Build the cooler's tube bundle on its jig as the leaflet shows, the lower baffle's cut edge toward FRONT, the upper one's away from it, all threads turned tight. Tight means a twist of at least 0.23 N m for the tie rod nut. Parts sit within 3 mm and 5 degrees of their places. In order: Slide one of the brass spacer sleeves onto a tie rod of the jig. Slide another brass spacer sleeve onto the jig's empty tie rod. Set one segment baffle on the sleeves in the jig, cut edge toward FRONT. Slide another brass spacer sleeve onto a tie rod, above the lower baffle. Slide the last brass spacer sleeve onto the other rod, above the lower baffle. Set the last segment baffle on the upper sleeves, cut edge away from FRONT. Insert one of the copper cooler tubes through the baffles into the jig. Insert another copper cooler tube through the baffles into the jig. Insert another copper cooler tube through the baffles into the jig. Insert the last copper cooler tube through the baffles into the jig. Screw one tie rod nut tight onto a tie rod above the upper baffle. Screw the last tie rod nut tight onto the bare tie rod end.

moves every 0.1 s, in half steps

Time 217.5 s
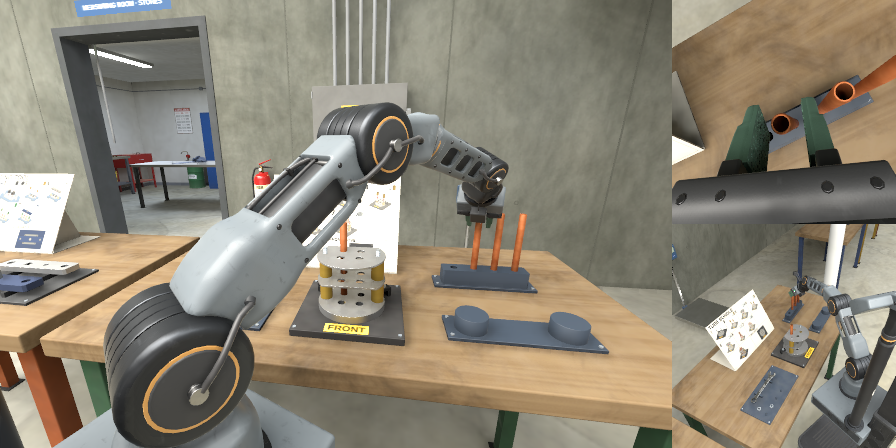C517 R589554431535571561587499451032e506503348

hold
hold
hold
R500500500500500500468
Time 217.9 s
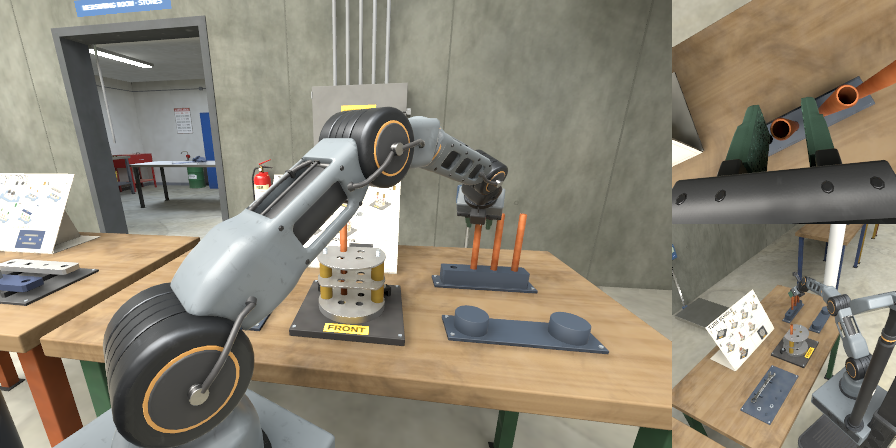C517 R589555431535571561587499451032e507504348

hold
hold
hold
hold
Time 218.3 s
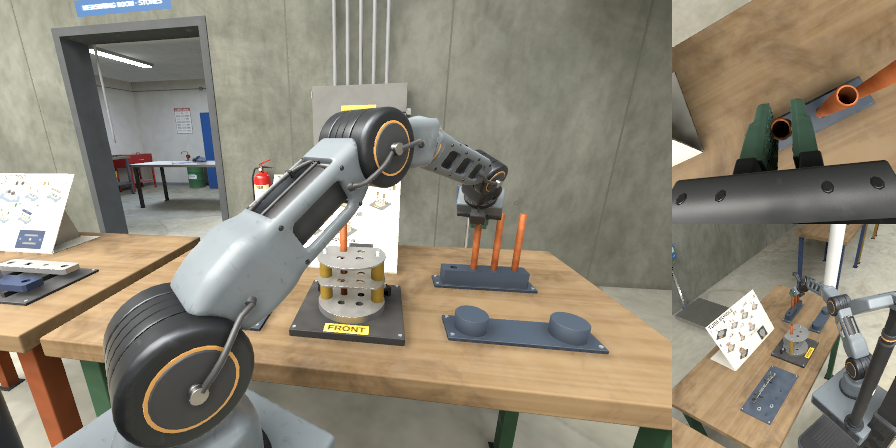C517 R589555431535571561587499451016e506504348

hold
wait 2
R500482500
R500460500
R500430500
